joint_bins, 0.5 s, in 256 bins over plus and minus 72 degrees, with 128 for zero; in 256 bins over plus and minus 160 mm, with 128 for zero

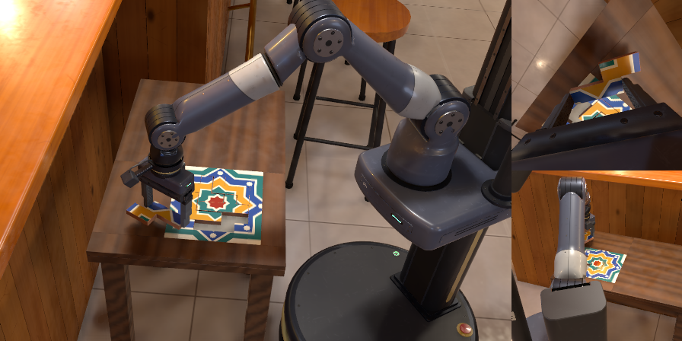R joints 13 60 58 0 61 -42, 629 -135 821, 0 0 -100, 48 -88 1, 88. Torso joints 468. Camera 975 733 1762, -41 -63 -66, -87 48 8

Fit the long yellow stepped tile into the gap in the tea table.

128 121 142 128 121 205 182 128
